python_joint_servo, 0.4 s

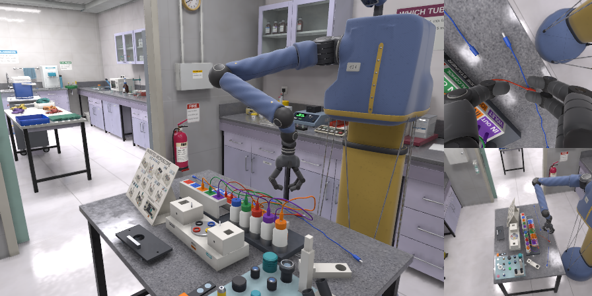R joints 77 42 -115 126 -67 -28 36, 481 -188 111, 0 0 -100, -70 71 0, 28, tips 0 -26 159, 15 25 160, -15 25 160. Torso joints 918. Base. Camera 1669 499 690, -71 -65 -27, -68 74 -1
arm.servo_j([1.335, 0.730, -2.003, 2.191, -1.178, -0.482, 0.627])
arm.gripper.move(0.028)
arm.move_thumb(0.000, -0.026, 0.159)
arm.move_index(0.015, 0.025, 0.160)
arm.move_middle(-0.015, 0.025, 0.160)
torso.move(0.918)
base.move(0.000, 0.000, 0.000)

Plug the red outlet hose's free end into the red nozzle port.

arm.servo_j([1.300, 0.641, -2.014, 2.122, -1.144, -0.503, 0.087])
arm.move_middle(-0.015, 0.024, 0.160)
